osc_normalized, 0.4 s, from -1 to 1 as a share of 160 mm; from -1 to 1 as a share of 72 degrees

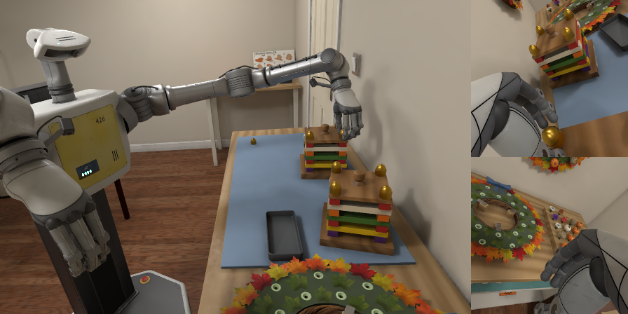R 544 -341 260, 0 0 -100, 98 -17 0, 30, tips 15 28 134, 25 73 135, 7 74 135, -11 74 132. L 773 475 172, 0 0 -100, -60 80 0, 36, tips 14 -24 134, 25 -75 135, 7 -77 135, -11 -75 132. Base. Camera 928 -536 558, -46 79 -42, 88 47 -8

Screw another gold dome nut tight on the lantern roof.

[0.000, 0.000, 0.000, 0.000, 0.000, 0.000, 0.42, 0.000, 0.000, 0.000, 0.000, 0.000, 0.000, 0.000, 0.000, 0.000, 0.000, 0.000, 0.000, 0.000, 0.002, 0.000, 0.000, 0.003, 0.230, 0.32, 0.001, -0.008, 0.003, 0.000, 0.000, 0.000, 0.000, 0.000, 0.000, 0.000, 0.000, 0.000, 0.000, 0.000, 0.000]
